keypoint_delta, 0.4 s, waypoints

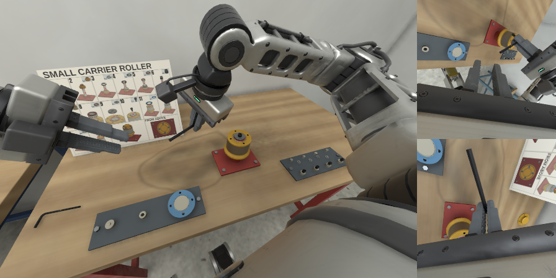R -34 230 290, -27 93 26, -67 -38 64, 5. L -171 186 182, 63 71 32, 63 -71 32, 22. Base. Camera 420, 0 70 71, 100 0 0

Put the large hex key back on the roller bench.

R450510505417470440420464405 L500500500500500500500500500 B500500500
